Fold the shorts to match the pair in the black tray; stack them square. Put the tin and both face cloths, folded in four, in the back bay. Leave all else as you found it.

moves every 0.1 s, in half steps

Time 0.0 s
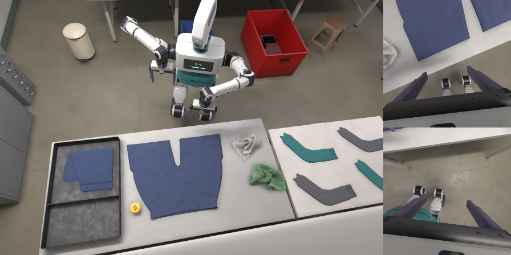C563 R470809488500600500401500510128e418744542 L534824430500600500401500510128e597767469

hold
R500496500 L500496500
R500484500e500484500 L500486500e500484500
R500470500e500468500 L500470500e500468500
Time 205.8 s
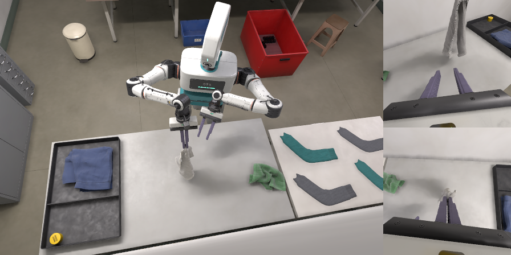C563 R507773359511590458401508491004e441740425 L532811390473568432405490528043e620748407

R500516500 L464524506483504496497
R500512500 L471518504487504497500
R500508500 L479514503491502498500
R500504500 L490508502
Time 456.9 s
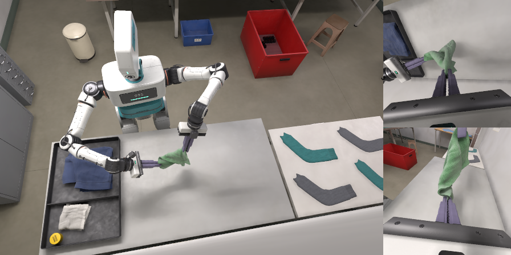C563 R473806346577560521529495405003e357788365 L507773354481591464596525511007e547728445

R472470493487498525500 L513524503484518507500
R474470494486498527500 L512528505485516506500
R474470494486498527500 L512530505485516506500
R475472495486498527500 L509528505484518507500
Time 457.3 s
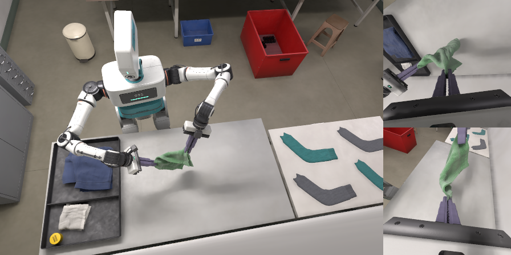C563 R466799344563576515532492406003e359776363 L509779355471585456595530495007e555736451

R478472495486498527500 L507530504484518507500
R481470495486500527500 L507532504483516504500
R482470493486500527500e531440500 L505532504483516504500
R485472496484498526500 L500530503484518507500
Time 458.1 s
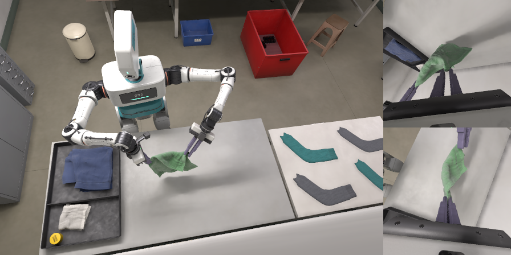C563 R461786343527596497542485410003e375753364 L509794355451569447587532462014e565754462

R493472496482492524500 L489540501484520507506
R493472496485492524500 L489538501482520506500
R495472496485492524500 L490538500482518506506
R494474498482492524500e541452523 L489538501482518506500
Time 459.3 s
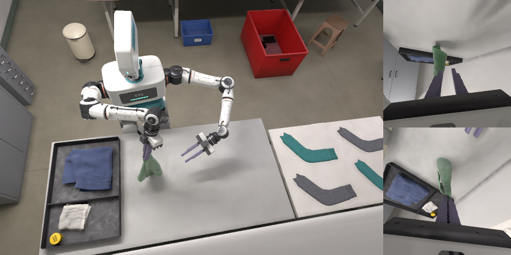C563 R458770342479590460567484428003e399725382 L506813357419538454555518418030e567775462

R500488500487492515500e520476529 L511520506479520506500
R498492499490492512500e513484521 L514520509479518506500
R497494500492494509500e507492511 L520518511482518506500
R497496500495496506500 L524516509485518506500
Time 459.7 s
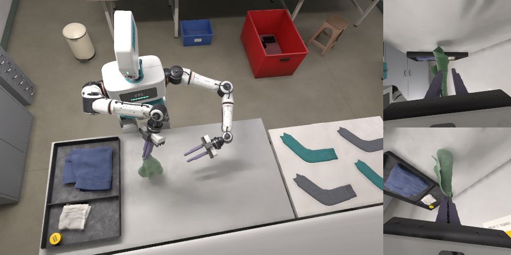C563 R458769341474584453572485432003e402722387 L510817359412527462542508409030e566781459

R496498499496496505500 L525516510486516504500
R496498499496496505500 L524514509489512504500
R497498500496496505500 L521510507490510502500
L515508507493508502500
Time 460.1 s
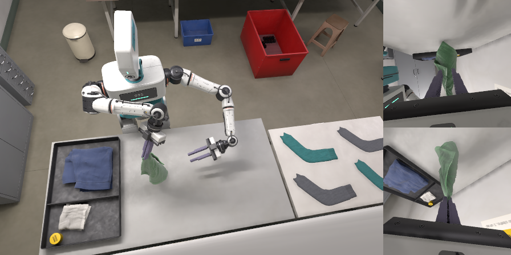C563 R457768341472582450574485435003e402721387 L515820361408522468533501406030e565785454

R498500499499498502500 L512506505496506502500
L506504502
hold
hold
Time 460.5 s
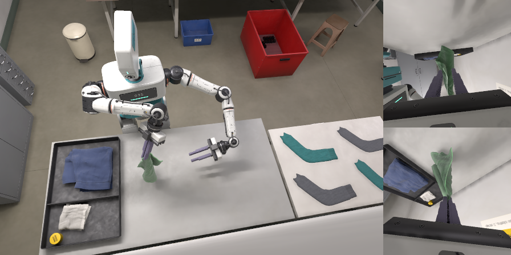C563 R457768341472582450575485435003e402721387 L516821361407521470531500405030e564786453

hold
hold
hold
R502498501
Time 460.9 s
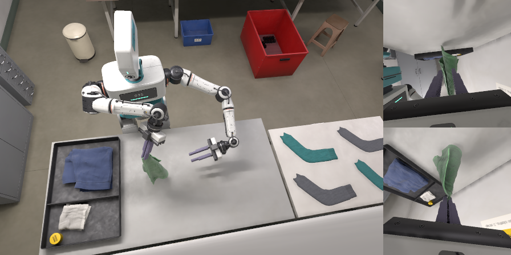C563 R457768341472582450575485435003e402721387 L516821361407521470531500405030e564786453

hold
hold
hold
hold
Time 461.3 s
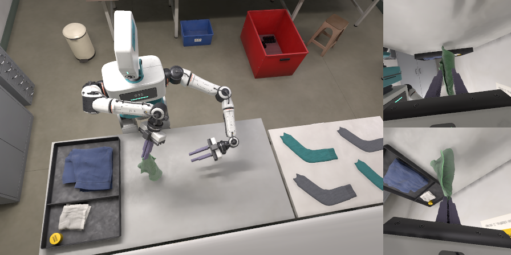C563 R457768341472582450575485435003e402721387 L516821361407521470531500405030e564786453

hold
hold
hold
hold
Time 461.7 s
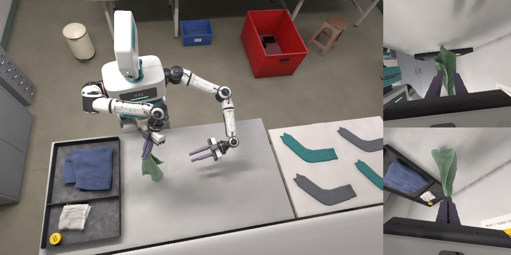C563 R457768341472582450575485435003e402721387 L516821361407521470531500405030e564786453

hold
hold
hold
hold
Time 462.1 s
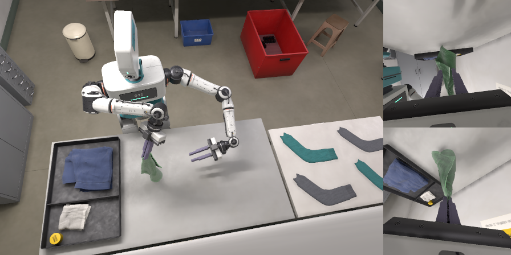C563 R457768341472582450575485435003e402721387 L516821361407521470531500405030e564786453

hold
hold
hold
hold
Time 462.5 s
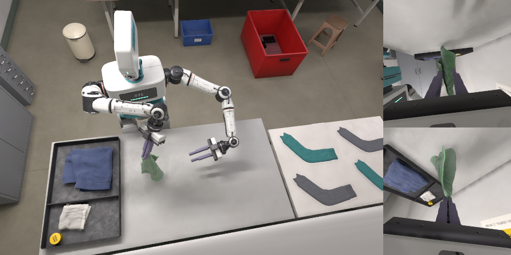C563 R457768341472582450575485435003e402721387 L516821361407521470531500405030e564786453

hold
hold
hold
hold
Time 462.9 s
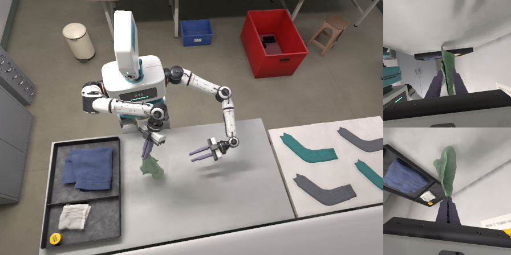C563 R457768341472582450575485435003e402721387 L516821361407521470531500405030e564786453

hold
hold
hold
hold
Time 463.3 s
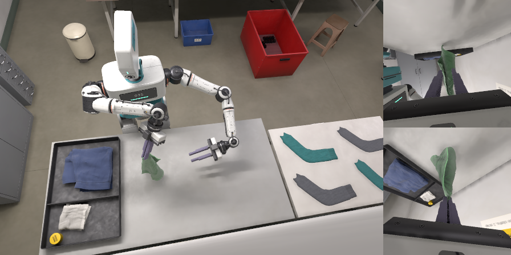C563 R457768341472582450575485435003e402721387 L516821361407521470531500405030e564786453

hold
hold
hold
hold
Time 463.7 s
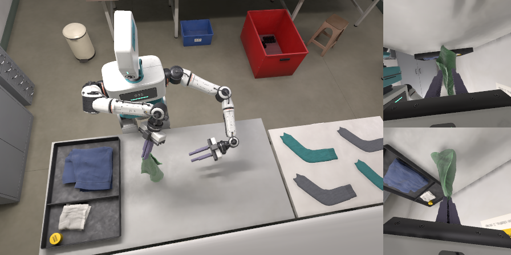C563 R457768341472582450575485435003e402721387 L516821361407521470531500405030e564786453

hold
hold
hold
hold
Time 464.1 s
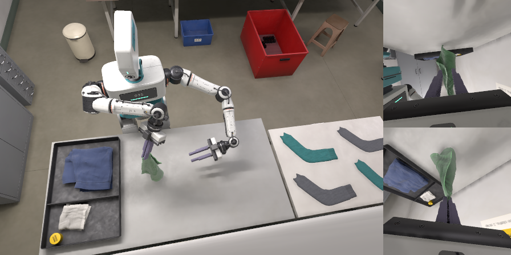C563 R457768341472582450575485435003e402721387 L516821361407521470531500405030e564786453

hold
hold
hold
hold
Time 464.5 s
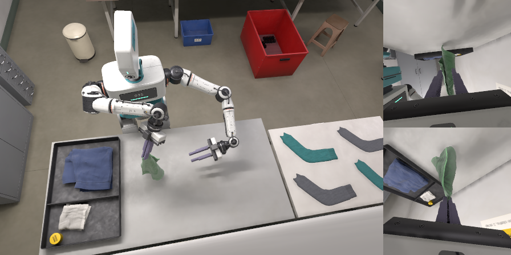C563 R457768341472582450575485435003e402721387 L516821361407521470531500405030e564786453

hold
hold
hold
hold
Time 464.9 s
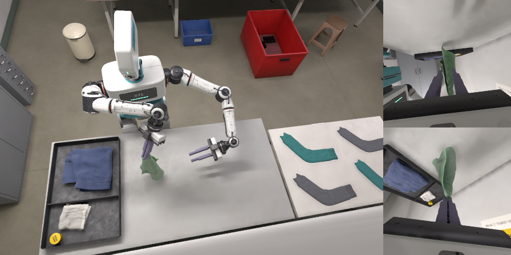C563 R457768341472582450575485435003e402721387 L516821361407521470531500405030e564786453

hold
hold
hold
hold
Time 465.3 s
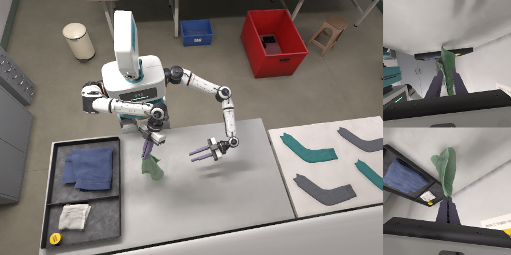C563 R457768341472582450575485435003e402721387 L516821361407521470531500405030e564786453

hold
hold
hold
hold
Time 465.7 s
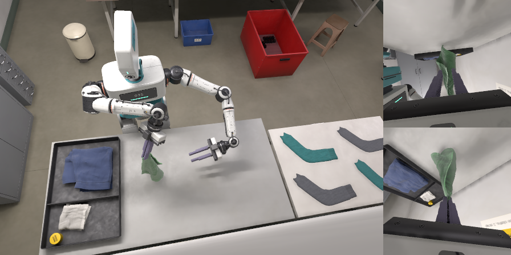C563 R457768341472582450575485435003e402721387 L516821361407521470531500405030e564786453

hold
hold
hold
hold
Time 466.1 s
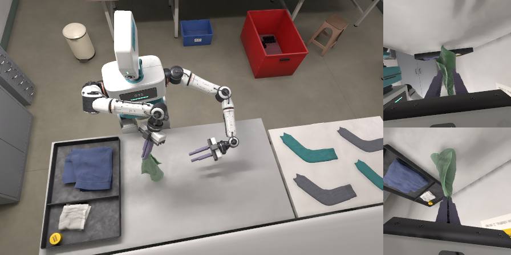C563 R457768341472582450575485435003e402721387 L516821361407521470531500405030e564786453

hold
hold
hold
hold
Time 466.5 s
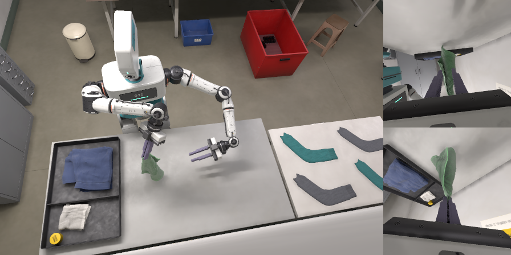C563 R457768341472582450575485435003e402721387 L516821361407521470531500405030e564786453

hold
hold
hold
hold
hold
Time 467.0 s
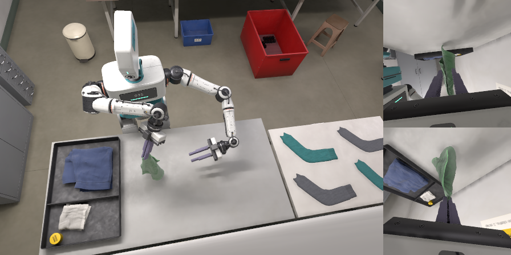C563 R457768341472582450575485435003e402721387 L516821361407521470531500405030e564786453

L488498498500500497500
L474494497e503486503
L458490497501498496500
L449490496502498494497
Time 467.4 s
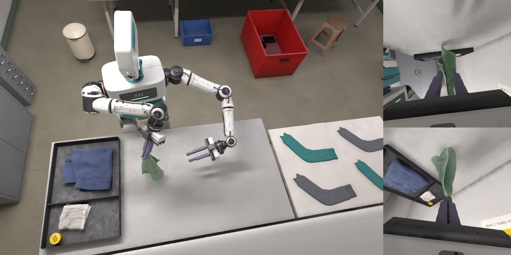C563 R457768341472582450575485435003e402721387 L510820361408523469532500405030e565784454

L444488498504500493500
L444488495502500491500
L444488495502500491500
L444488495502498494500
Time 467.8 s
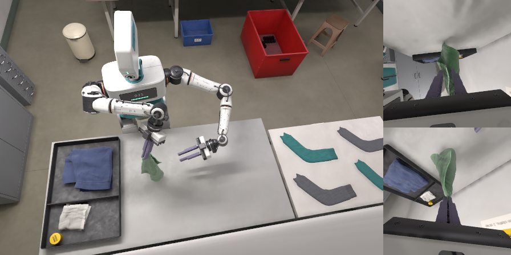C563 R457768341472582450575485435003e402721387 L498817360409529469532500405027e565781454

L446488497502498494500
L446488497501500493500
L443488497504500493500
L446488497504498493497
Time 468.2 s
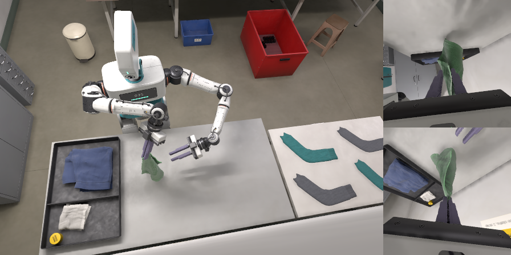C563 R457768341472582450575485435003e402721387 L485814359411534469533500405027e565779451

L456490497e496484483
L468492497500500497500e496484483
hold
L497500500
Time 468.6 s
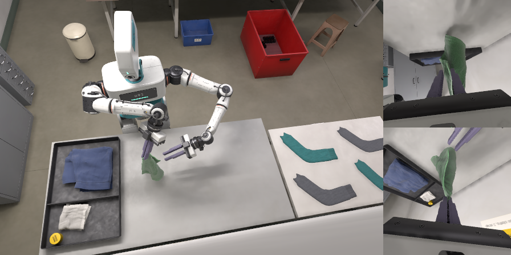C563 R457768341472582450575485435003e402721387 L478813359412537469533499406024e564776449

hold
L500500500
hold
hold
hold
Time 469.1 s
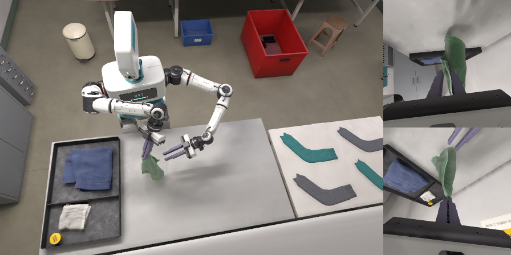C563 R457768341472582450575485435003e402721387 L478813359412537469533499406024e564776449

hold
hold
hold
hold
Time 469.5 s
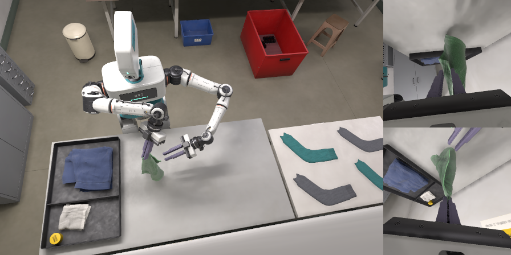C563 R457768341472582450575485435003e402721387 L478813359412537469533499406024e564776449

hold
hold
hold
hold
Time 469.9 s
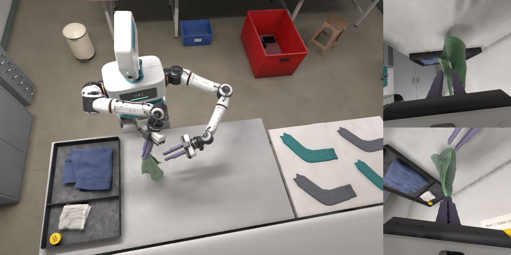C563 R457768341472582450575485435003e402721387 L478813359412537469533499406024e564776449

hold
hold
hold
hold
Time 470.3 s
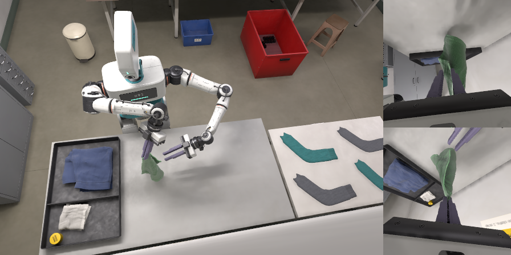C563 R457768341472582450575485435003e402721387 L478813359412537469533499406024e564776449

hold
hold
hold
hold
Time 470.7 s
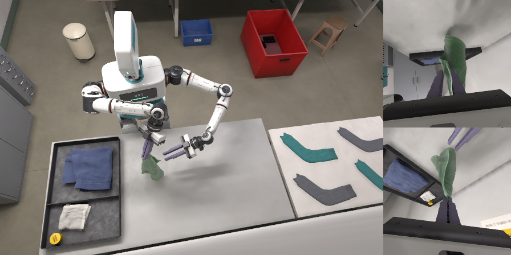C563 R457768341472582450575485435003e402721387 L478813359412537469533499406024e564776449

hold
hold
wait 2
L493504496
L484508494
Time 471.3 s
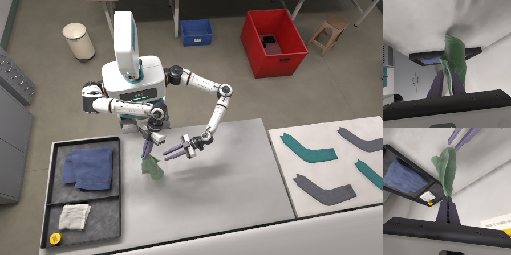C563 R457768341472582450575485435003e402721387 L478813358412537469533499406024e564776448

L478510492
L476512491
L475514490
L475514490
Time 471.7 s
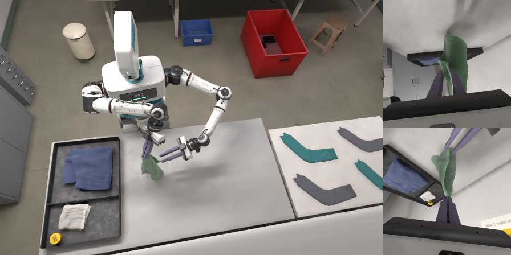C563 R457768341472582450575485435003e402721387 L472816356412537469533499406024e562777445

L475514490
L475514490
L476512491
L482508493
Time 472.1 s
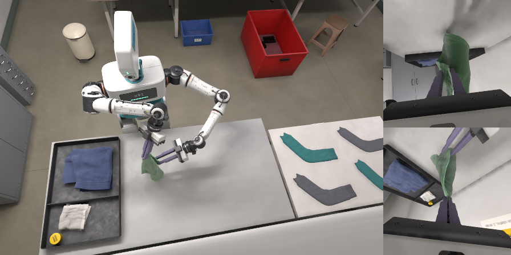C563 R457768341472582450575485435003e402721387 L467819354412537469533499406024e560779440

L491504498
hold
L500500500
L500500500500500500476
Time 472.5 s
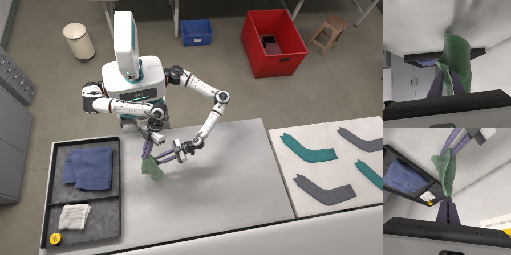C563 R457768341472582450575485435003e402721387 L466819354412537469533499406024e560779440

hold
hold
hold
hold
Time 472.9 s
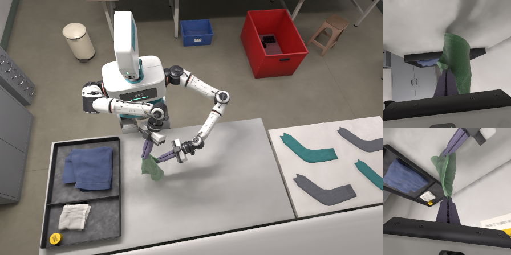C563 R457768341472582450575485435003e402721387 L466819354412537469533499406003e560779440

hold
hold
hold
hold
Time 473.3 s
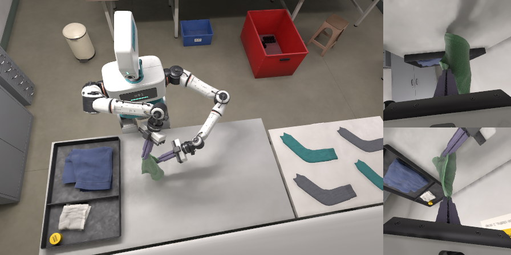C563 R457768341472582450575485435003e402721387 L466819354412537469533499406003e560779440

hold
hold
hold
hold
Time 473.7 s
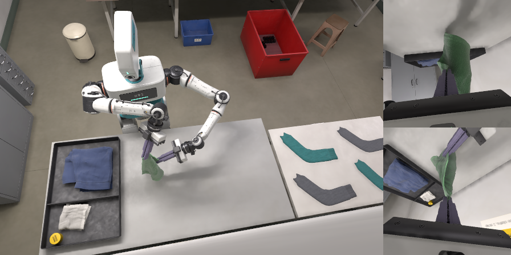C563 R457768341472582450575485435003e402721387 L466819354412537469533499406003e560779440

hold
hold
hold
hold
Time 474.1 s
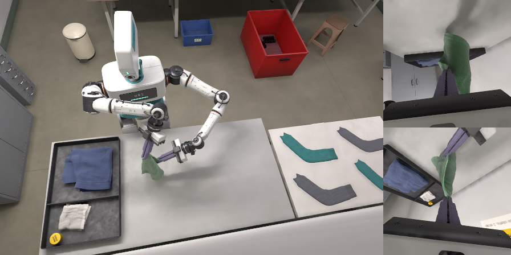C563 R457768341472582450575485435003e402721387 L466819354412537469533499406003e560779440

hold
hold
hold
R497500500500502500500 L504496501501500496500
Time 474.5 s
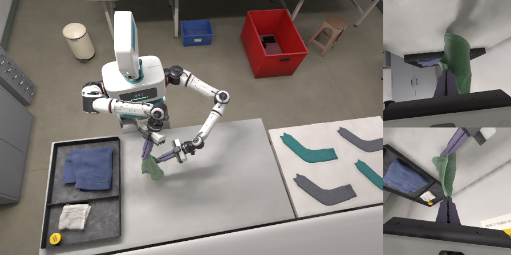C563 R457768341472582450574485435003e402721387 L466819354413538469533499406003e560779440

R494500501500502497500 L509492505501498493500
R492502501501504496500 L514488509500498490500
R489502501502504494500 L520486511501498486500
R486502499502506491500 L524482512502498481500
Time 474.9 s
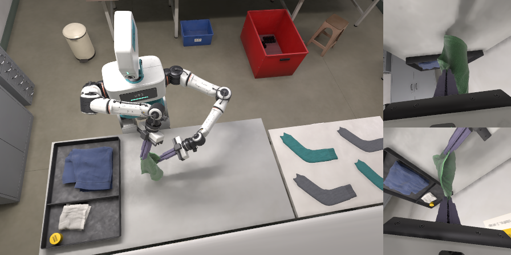C563 R455769341474583451572483432003e400721387 L470816356417546468535497406003e561774442

R483502499502508488500 L527478512502496478500
R482502500502508488500 L528476513502496478500
R483502502503508490500 L527476514502496478500
R484504500503508490500e473492496 L527476512502496476500
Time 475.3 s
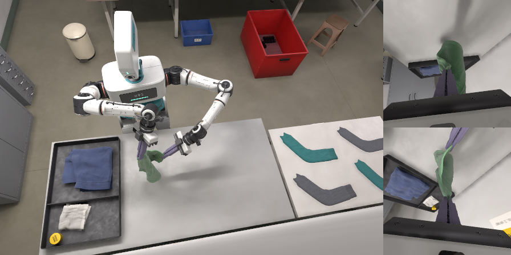C563 R451769341478586455566479428003e393720384 L476811359427559466537492407003e562763446

R484504500500508490500 L525476508502496476500
R483504502500508490500 L522474508502496476500
R484506500503508490500 L523476506501496477500
R484506500503508490500 L522476505501496477500e488452505
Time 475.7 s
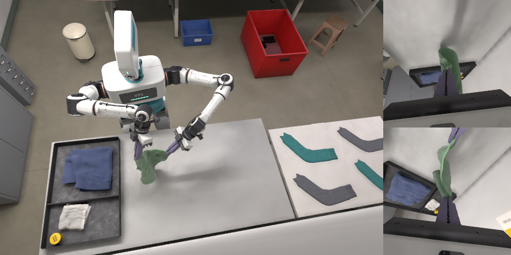C563 R447770341482588457559475424003e387719383 L481805360440571465538487408003e561752448

R486508501502508491500 L522476505503496477500
R486510501500508490500 L522474505502496476500
R486512501500508490500 L522474505501496477500
R486512501502508491500 L519474505501496477500
